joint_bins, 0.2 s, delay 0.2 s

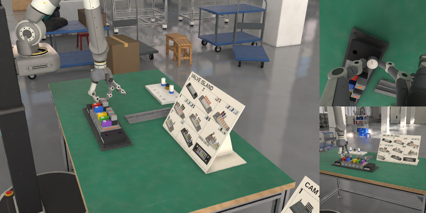R joints 25 32 -1 142 1 7 -44, 344 -135 75, -1 0 -100, 97 24 0, 29, tips 0 -29 175, 30 124 158, 0 24 177, -30 120 161. Torso joints 866. Base. Camera -183 -1741 809, 43 80 -42, 88 -47 0

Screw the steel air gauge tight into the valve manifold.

119 128 118 128 176 130 164 22 128 128 128 128 123 132 128 129 129 128 125 130 128 128 128 128
